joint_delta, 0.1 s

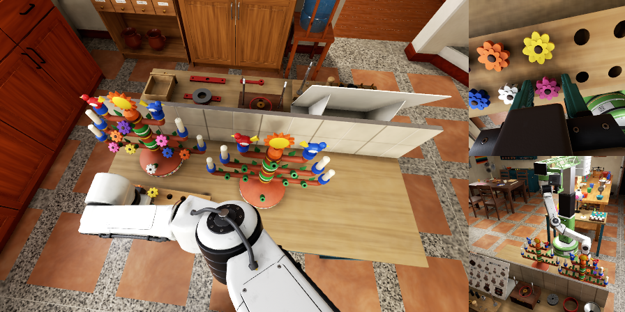R joints -42 52 -90 58 57 -71 95, 531 544 41, 0 0 -100, 19 -98 0, 46. Torso joints 598. Base. Head 20 63. Camera 501 217 719, 43 16 -89, 35 -94 0

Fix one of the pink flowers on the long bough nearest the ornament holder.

R499500500498501501499483 B500500500
